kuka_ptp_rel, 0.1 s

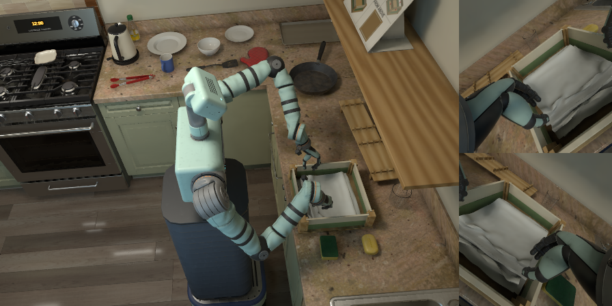R joints 25 15 -21 108 61 -118 81, 440 -97 1038, -21 23 -95, 98 0 -21, 27, tips 13 20 104, 18 59 105, 3 59 105. L joints 95 48 -117 110 62 -44 123, 440 104 1039, -20 -23 -95, -98 0 21, 27, tips 13 -20 104, 18 -59 106, 3 -59 105. Torso joints 425. Base. Camera 116 -965 2421, -2 65 -76, 100 -5 -7

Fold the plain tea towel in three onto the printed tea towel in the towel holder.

R: PTP_REL {A1 0.79, A2 -0.18, A3 0.78, A4 0.51, A5 2.27, A6 -2.67, A7 1.71}
L: PTP_REL {A1 1.23, A2 0.77, A3 -0.15, A4 0.63, A5 1.72, A6 0.40, A7 -1.20}
L: GRIP(26.8)
